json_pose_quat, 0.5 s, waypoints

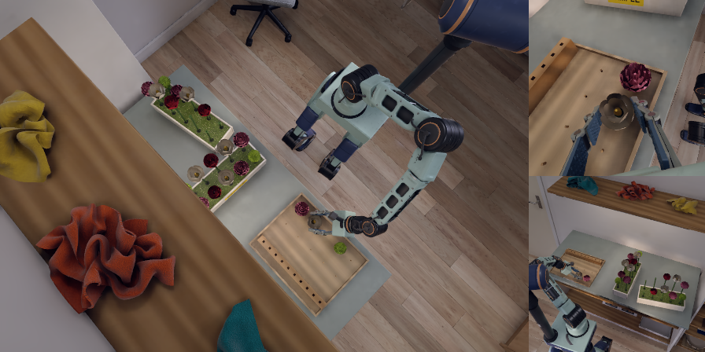R 488 220 45, 33 -47 -82, -82 -57 0, 55. Base. Camera 647 80 1260, -13 -12 -98, -66 75 0
{"arm": {"position": [0.488, 0.220, 0.045], "rotation": [0.138, 0.845, -0.441, 0.268], "gripper": 0.055}, "base": [0.000, 0.000, 0.000]}

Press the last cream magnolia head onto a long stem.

{"arm": {"gripper": 0.046}}
